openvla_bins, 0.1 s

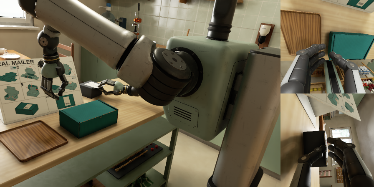R -255 -45 1395, -99 -12 0, 11 -93 -35, 3, tips 0 -11 145, 23 8 147, 0 9 147, -23 8 147. L -360 1 928, -4 89 45, 65 -32 69, 10, tips 0 14 145, 23 -13 146, 0 -13 147, -23 -12 147. Base. Camera 1380, 12 -93 -35

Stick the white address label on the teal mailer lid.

128 128 128 128 128 128 0 128 129 128 128 127 128 128 127 128 128 127 128 128 128 128 128 128 128 20 128 128 128 128 128 128 128 128 128 128 128 128 128 128 128
